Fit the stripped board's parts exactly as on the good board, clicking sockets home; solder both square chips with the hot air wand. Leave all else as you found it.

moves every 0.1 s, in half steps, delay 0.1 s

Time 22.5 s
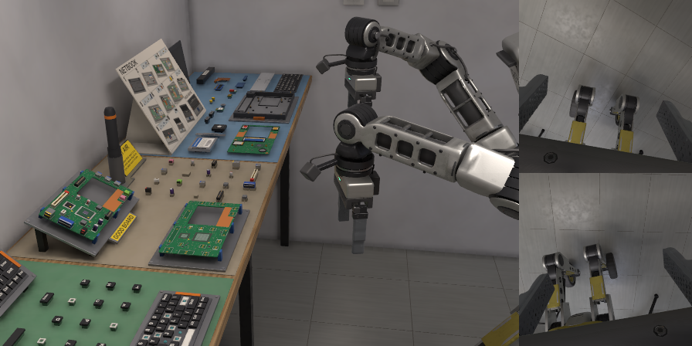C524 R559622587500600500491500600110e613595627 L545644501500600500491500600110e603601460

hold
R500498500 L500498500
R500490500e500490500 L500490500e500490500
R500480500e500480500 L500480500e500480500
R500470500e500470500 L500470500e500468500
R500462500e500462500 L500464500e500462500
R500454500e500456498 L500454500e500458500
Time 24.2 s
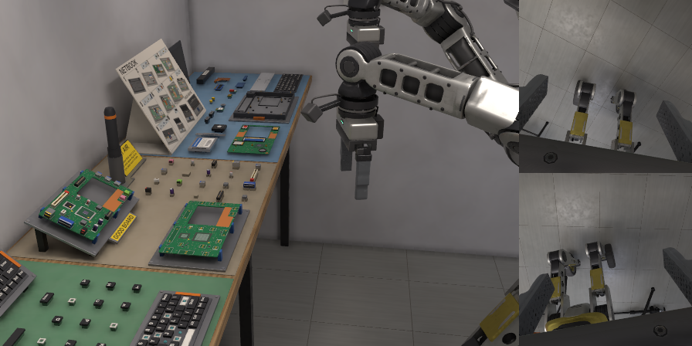C524 R559595587500600500491500600110e613568626 L545616501500600500491500600110e603575461

R500460500e500460500 L500460500e500460500
R500462500e500460500 L500462500e500460500
R500460500e500460500 L500460500e500460500
R500458500e500458500 L500458500e500460500
R500456500e500458500 L500458500e500460500
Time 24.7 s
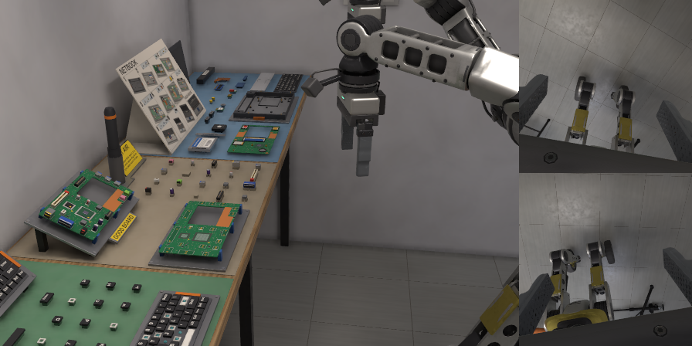C524 R559584587500600500491500600110e613557626 L545605501500600500491500600110e603564461

R500458500e500458500 L500460500e500458500
R500458500e500458500 L500458500e500458500
R500460500e500458500 L500458500e500458500
R500462500e500460502 L500460500e500460500
R500460500e500460502 L500460500e500460500
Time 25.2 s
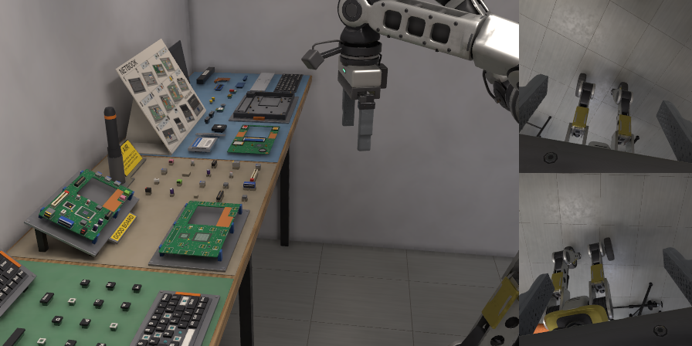C524 R559572587500600500491500600110e613546626 L545594501500600500491500600110e603553461

R500460500e500460500 L500460500e500460500
R500464500e500462502 L500464500e500460498
R500474500e499464506 L500474500e499462496
R500484500e499476506 L500484500e499474496
hold
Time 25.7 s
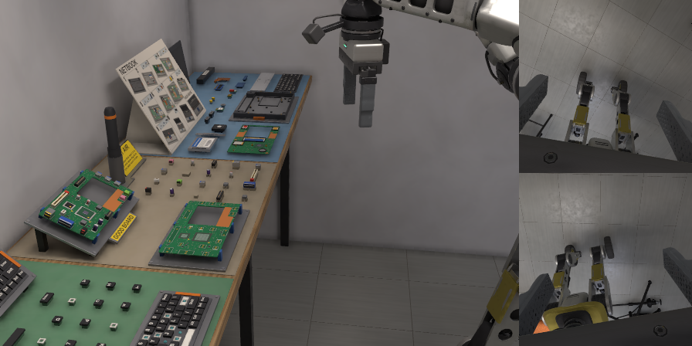C524 R559563587500600500491500600110e613535626 L545584501500600500491500600110e603542461

R500498500
hold
hold
hold
R505498505502500500500 L500498498502500500500
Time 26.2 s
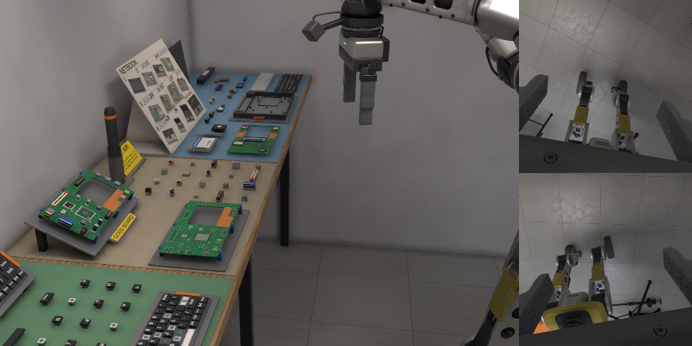C524 R559562587500600500491500600110e613534627 L545584501500600500491500600110e603541460

R516498515504502503500 L501498492506498499500
R542498537503506505500 L507498481514496498500
R571500560503512507500 L513500470525494498500
R595512577499516506500e590528582 L518498463533492497500
R606530580491518503500e607548589 L520496455537492494500
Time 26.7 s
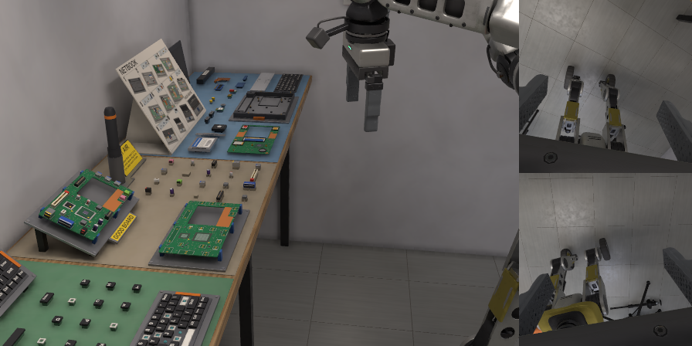C524 R570562597496600502497498600110e621536635 L546584496501599514488487598110e605542453

R612550571478518498500e593590597 L520498453539492494500
R607564554470516497500 L518498454539492494500
R575554527472510495500 L514496466529494495500
R542536505481502495500 L508500479517496497500
R523526496487498496500 L504502487511498498500
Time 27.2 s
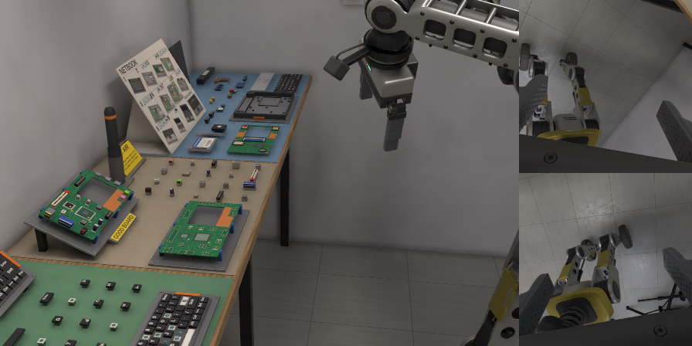C524 R595575610495598483510518598110e641561658 L551583485503590544480458588110e612550433

R521524495486498498500 L504500487509498497500
R523522496486500498500e502552512 L504498488509498497500
R523522496486500498500e503548509 L504500488511498498500
R519520495488498498500e503542507 L504502487511498498500
R513514494490498498500e501530504 L504500487511498498500
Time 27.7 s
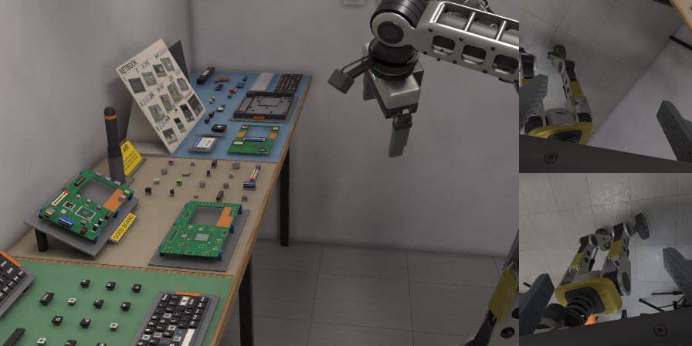C524 R601581609497595470509530595110e641575662 L552583482504585552477450584110e615553428

R507508497
hold
L500500500
hold
B500500499
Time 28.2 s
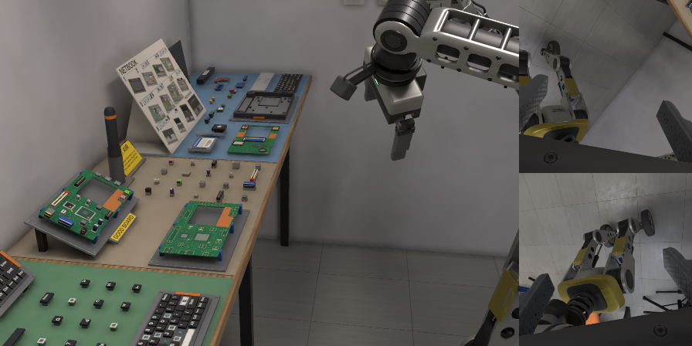C524 R602583608498595467509533594110e641580662 L552583480504583555476447582110e616555426

B503500489
B508500472
L497500504 B512500455
R498500502 B515499445
R502500502 L499500504 B515499445
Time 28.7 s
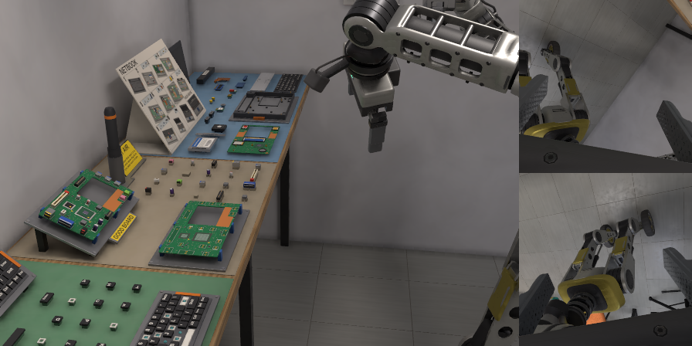C524 R605583614495595468518533593110e648580664 L544583491510583554484447584110e605555430

B513499453
B508500469
R500498498 L503500496 B504500488
R501498496 L503498494 B506500500
B514500502
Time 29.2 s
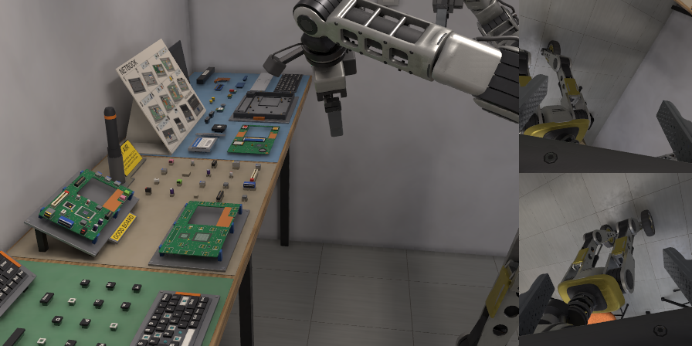C524 R611583621491594469529533590110e661581665 L535583507516584553494448585110e585555440

B524500501
B534500500
R496502501 B543500500
L498502500 B550500500
B556500500
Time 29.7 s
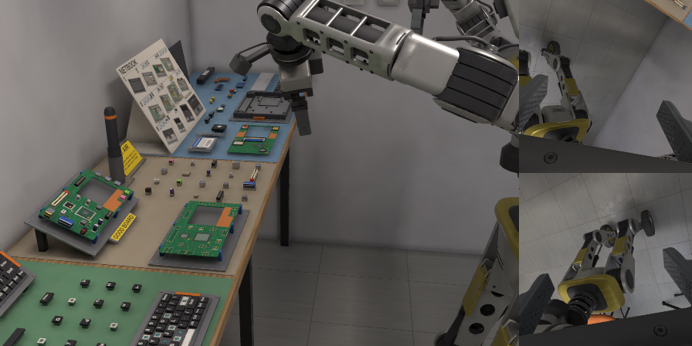C524 R594583622491595469528533590110e646580667 L519583508516583553494447585110e572555441

B561500500
B566500500
B568500500
B570500500
B570500500
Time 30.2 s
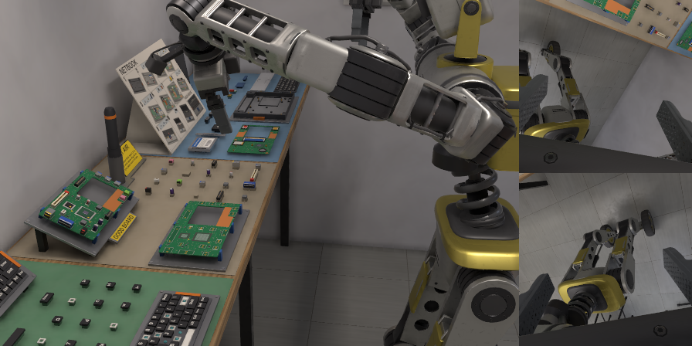C524 R559583627491595469528533590110e613580671 L484583512516583553494447585110e539555445

B569500500
B566500500
B563500500
B558500501
B552500501
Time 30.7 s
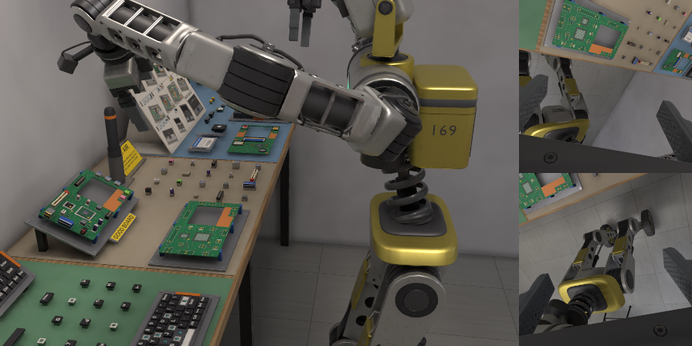C524 R524583631491595469528533590110e577580675 L449583516516583553494448585110e503555450

B545500500
B537500500
B528500500
B519500500
B510500500
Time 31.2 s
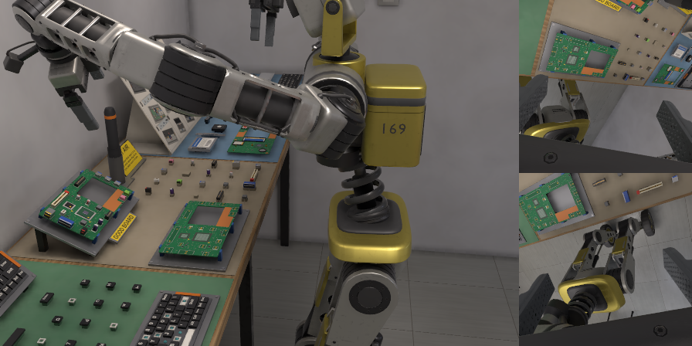C524 R503583634492595469528533590110e554580678 L428583519516583553494448585110e480555452

B504500495
B503500486
B505500480
B505500484
hold
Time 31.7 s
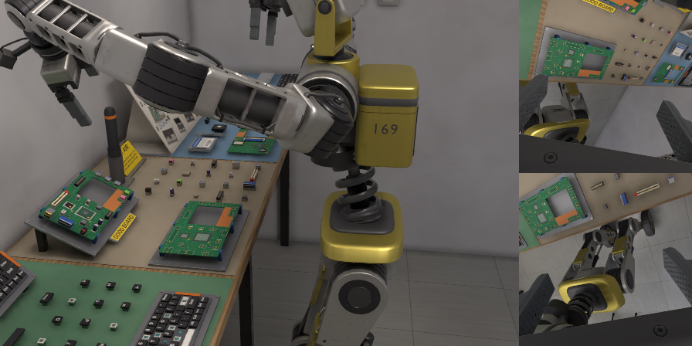C524 R504583636490595469532533589110e555580678 L425583524518583552498447585110e473555455

hold
hold
hold
hold
hold
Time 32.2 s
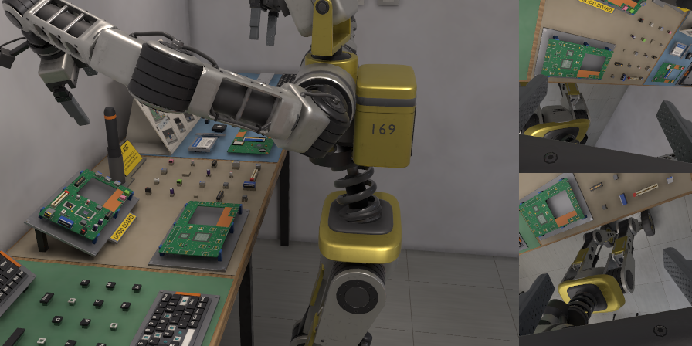C524 R504583636490595469532533589110e556580678 L424583525518583552498447585110e472555456

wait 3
R500502498498500500500
R498502498498498500500
R498504498496498501500
R497504495496498501500
R497504493494496501500
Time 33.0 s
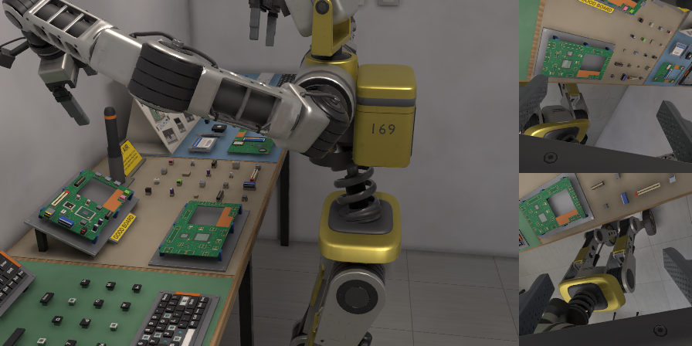C524 R504583636490594467532534589110e555582679 L424583525518583552498447585110e472555456

R497504491494496499500
R496506489494496499500
R494506489494494501500e494506501
R492506487494492501500e498502500
R492506485494490501500e512482498
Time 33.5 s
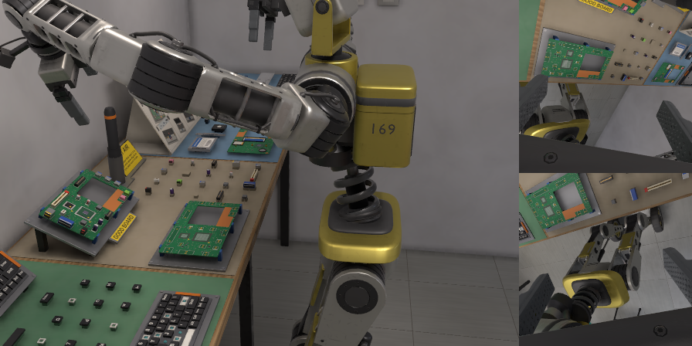C524 R503585633491592462528539588110e554584679 L424583525518583552498447585110e472555456

R493506481494490499500e463524504 Le500506500
R493502479494490499500e444540507
R487502471494484499500e432534505 Le500498498
R485504467498482500500e443512503
R491502470500484500500e462500500 Le500498502
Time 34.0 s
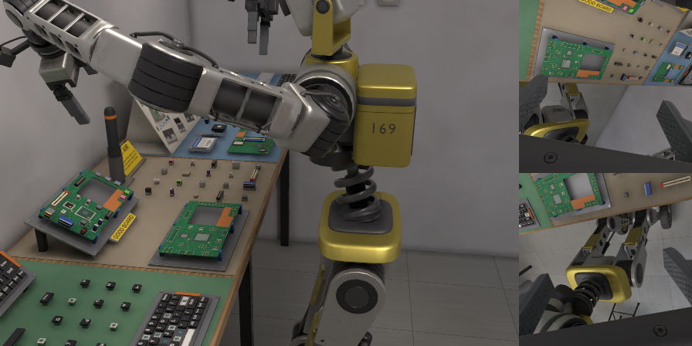C524 R501586628495590456520544587110e547587679 L424583525518583552498447585110e472555456

R493500470500486498500e468494499 Le502496502
R493500470500486498500e466490498 Le502496502
R493498470502484498500e466484496 Le502496500
R495498471506484499500e468478495
R497498471509486497500e468474495
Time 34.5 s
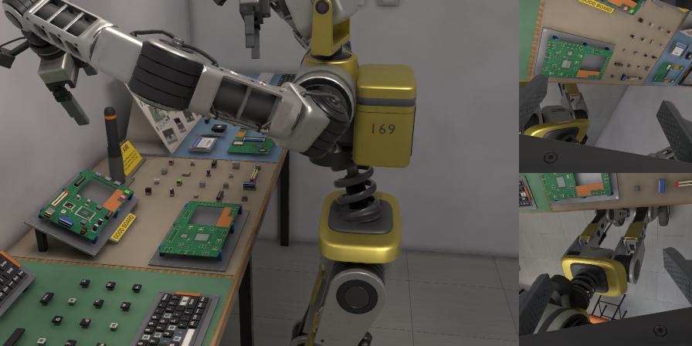C524 R498586620503590457507543590110e537585679 L424583525518583552498447585110e472554456

R496498473511488498500e471468493
R498498475511488498500e475464492
R500498478512490498500e479460490
R501500480514492498500e482458489
R501500482516492499500e486454488
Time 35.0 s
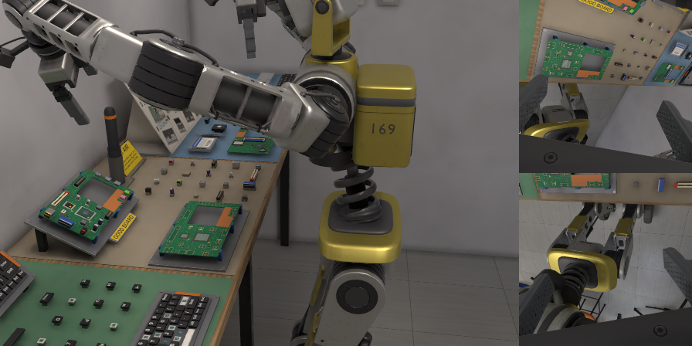C524 R498585613510594467497534594110e530576677 L424583525518583552498447585110e472554456

R502500486517494497500e492450487
R502500490517498497500e498452488
R503498494516500499500e500454486
R503498496516502499500e504456487
R502500498516502499500e507458485
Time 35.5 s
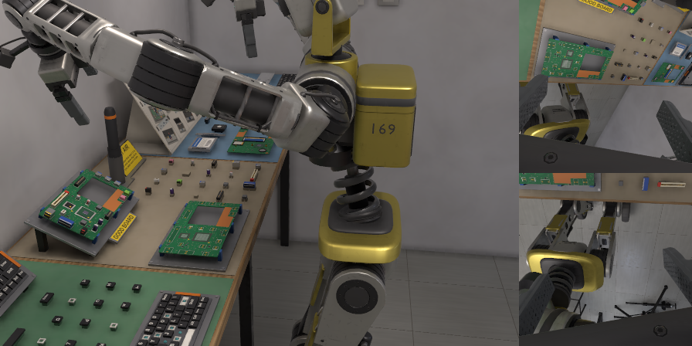C524 R498585610513598482494519598110e527564673 L424583525518583552498447585110e472554456

R504500503516504499500e511460486
R503498505514504500500e512464486
R503498505512504500500e514468488
R503498505512506500500e514470488
R501498506510506500500e514472488
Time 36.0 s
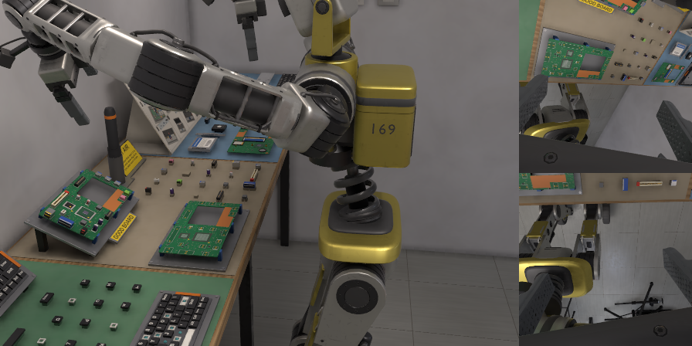C524 R499585610513599496498505600110e530553670 L424583525518583552498447585110e472554456

R501498506508506501500
R503498507508504501500e513482492
R503498505506504501500
R502498502504504501500e509488493
Re507490495
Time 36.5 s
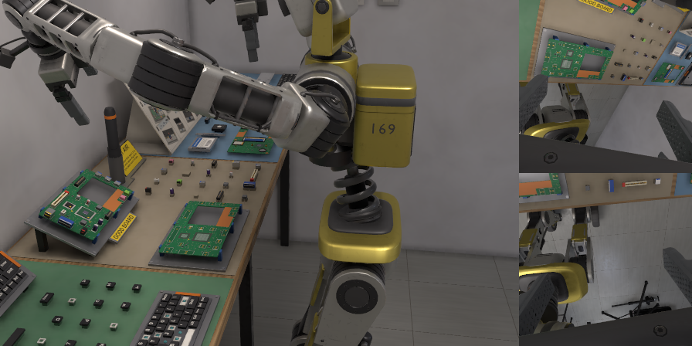C524 R500584612513599503503497600110e534548667 L424583525518583552498447585110e472554456

hold
hold
hold
R494500501502506500460
R484500501504514503460
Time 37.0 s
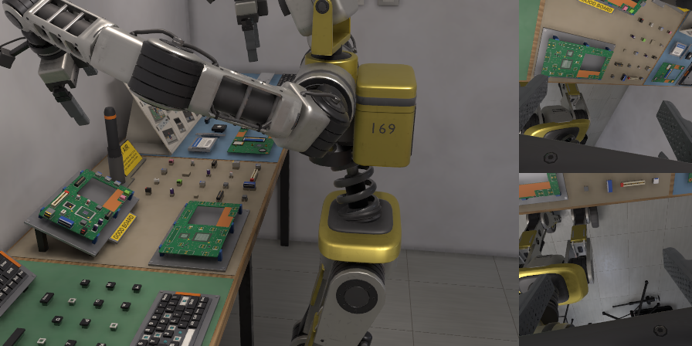C524 R500584612513599503504496600110e534547667 L424583525518583552498447585110e472554456

R459500503505532507460
R437500504506552511468
R416502504508572515500e478472472
R404502504509582518500e475466465
R400502506507584519500e467474468
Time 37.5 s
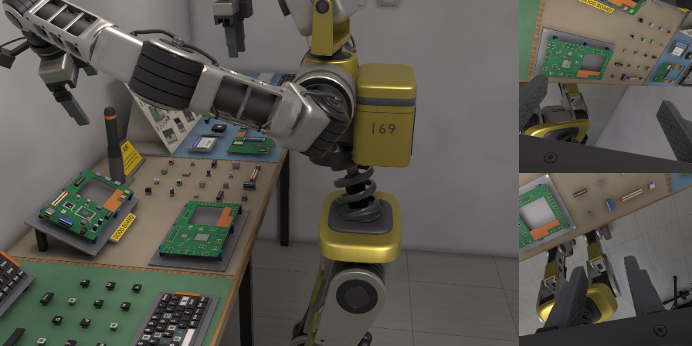C524 R487585613507600505540493591038e530543663 L424583525518583552498448585110e472554456

R397506507505584521500e456488474
R397518507501586520500e456492474
R398530505498586522500e451500478
R398538505498586522500e447508479
R398544505496586524500e447506475
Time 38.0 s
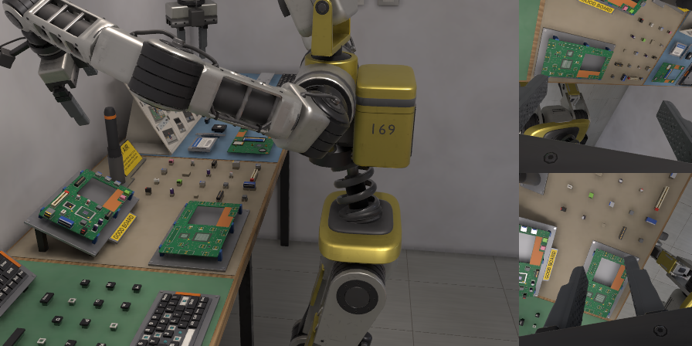C524 R460588615494600508594502535038e519539655 L424583525518583552498448585110e472554456

R398546505492586523500
R398546505490584525500e445518477
R398548505488584524500e443524476
R398548505486584524500e444526472
R398546505486584526500e442536472
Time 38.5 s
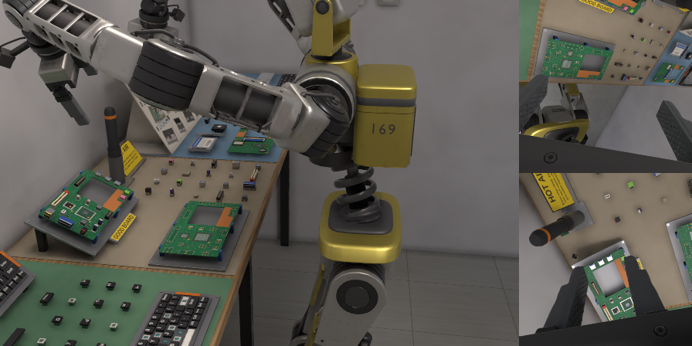C524 R433600616482598511588521458038e504542648 L424583525518584552498448585110e472554456

R398546505484582526500
R398546505479582527500
R400544506477580527500e445548466
R410544503478572525500e448552469
R424542504480560521500
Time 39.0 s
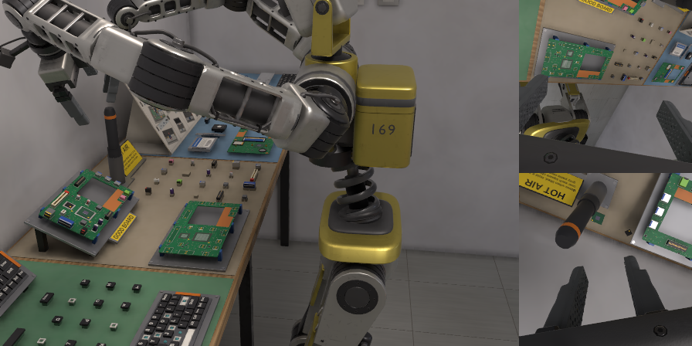C524 R406612618469594514529523407038e489553639 L424583525518583552498447585110e472554456

R449528502488540514500
R473516502492522509500
R490506500
hold
hold
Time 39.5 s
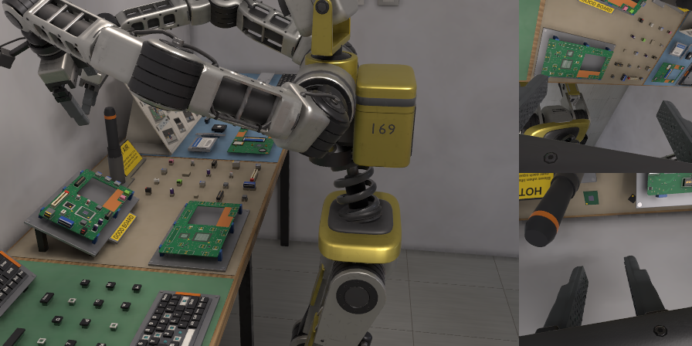C524 R394619619463592515494514401038e482560634 L424583525518583552498447585110e472554456

hold
R500500500
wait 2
R502500502
R503500505 L500500498 B501500503
R507500505500502500500 L501500496 B502500506
R509500506 L501500492500498500500 B503500508
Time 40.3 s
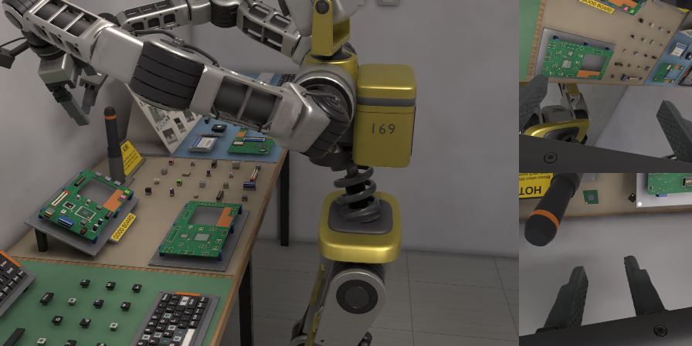C524 R394619619463592515495514401038e482560634 L424583524518583552497448585110e472554456

R513500510500502500500 L502500490 B503500510
R515500517500504500500 L502500490500498500500 B504500513
R519500521500504500500 L504500490500498500500 B505500516
R522500524500504500500 L502500488500496500500 B506500518
R526500529500506500500 L502500490 B506500519
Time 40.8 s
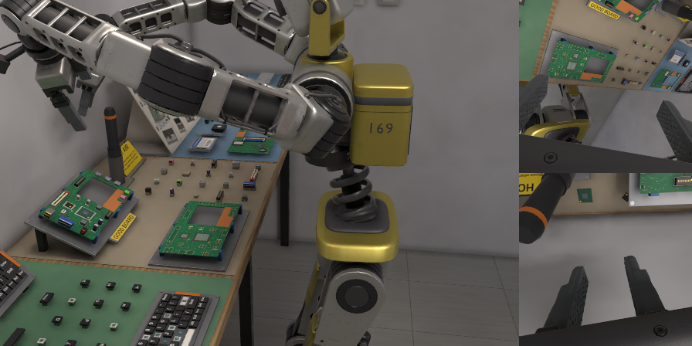C524 R393619616463592514497514401038e479558636 L424583516514583553492447585110e475555451

R531500534500508500500 L503500492 B506500520
R532500538500508500500 L503500494 B507500522
R534500540500508500500 L501500494500498500500 B507500523
R534500542500508498500 L501500494 B508500523
R535500544500508498500 B508501523
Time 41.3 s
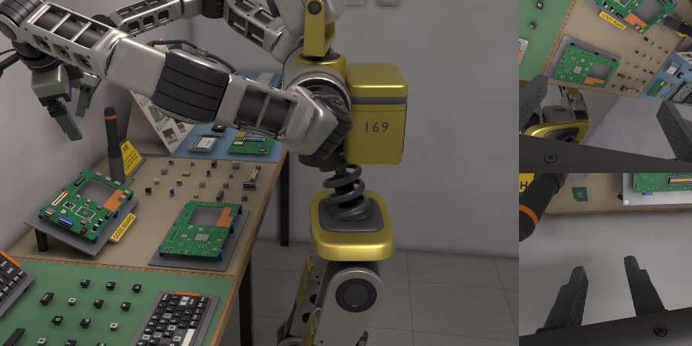C524 R392619614462592514498514401038e475555640 L424583505509583554483447583110e481555445

R537500547500508500500 B508501523
R537502547500510500500 B507500523
R535500548500510500500 B507500523
R535500548500508500500e533492534 L499500504 B506500521
R533500544500508500500 L497500504 B506500519
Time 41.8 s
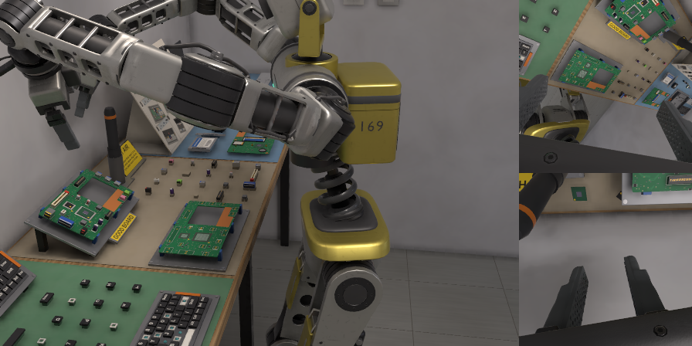C524 R391619614462592513498514401038e471554645 L424583494504583555476447582110e487555439

R532498542500508500500 L497500504 B506500518
R528500541500508498500 L497500506500502500500 B505500516
R524502536500508498500 L497500506 B504500514
R523500530500506500500 L497500508500502500500 B504500511
R520498528500506500500 L496500510500502500500 B503500509
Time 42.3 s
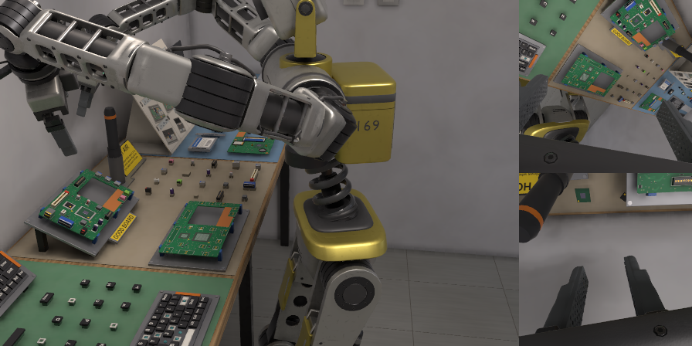C524 R392619615463592514497514401038e470554649 L424583489502583555472447580110e490555437

R514500525 L494500509500502500500 B502500506
R509502518500504500500 L494500509500502500500
R508500513500504500500 L496500510500502500500
R506500511 L496500510500502500500
R503500507 L497500506500502500500
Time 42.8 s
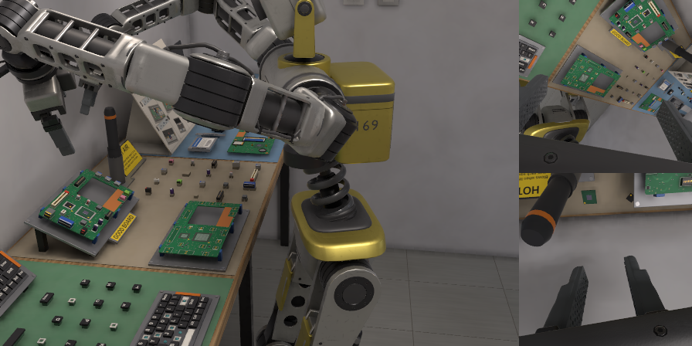C524 R394619619463592515495514401038e471555652 L423583490502583555473447581110e489555438

hold
R500500502 L500500502
hold
hold
hold
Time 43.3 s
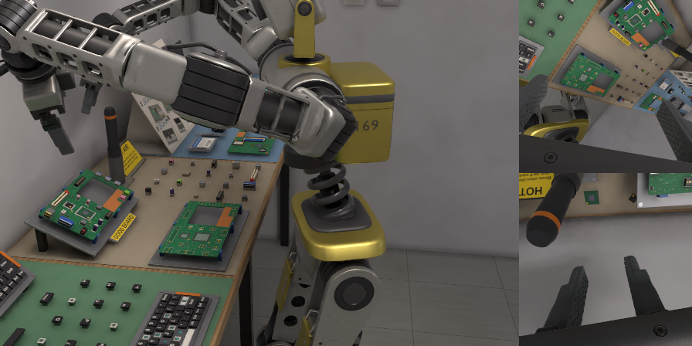C524 R394619619463592515495514401038e472555653 L423583490502583555473447581110e488555438

hold
R500500500502498498462
R500502502505494497500e495510503
R496506501510482491500e489524504
R493512505514468486500e482530501
R490520509524452478500e471538493
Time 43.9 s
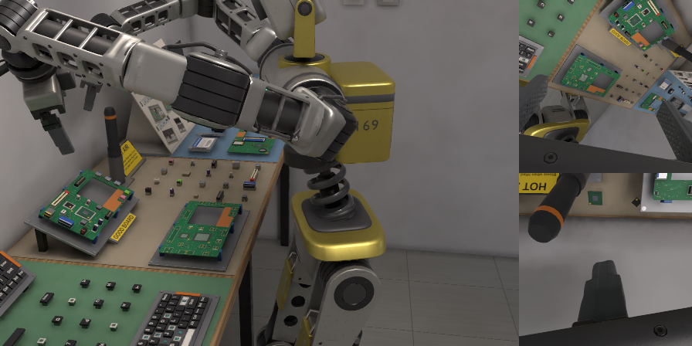C524 R394620620466593516505519402000e470557653 L423583490502583555473447581110e488555438

R489528514532440469500e464538484
R489540516535434463500
R489548518535432459500
R490556523535436457500
R491562527533442459500e458534461
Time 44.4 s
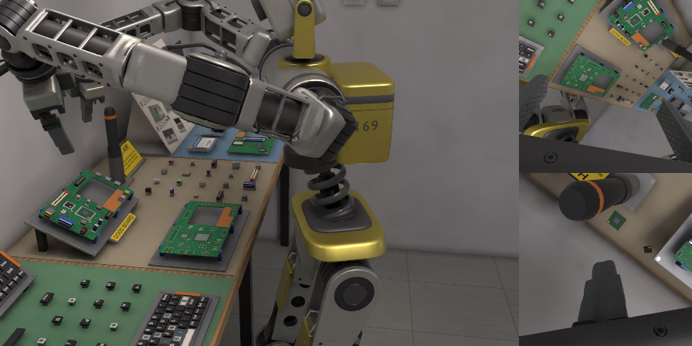C524 R391630624484594529563533430000e461565647 L423583490502583555473447581110e488555438

R491568527529452462500e462542463
R493572527526460464500
R495574528526468468500
R495576528523474473500e473554465
R497578528520480477500e479564470
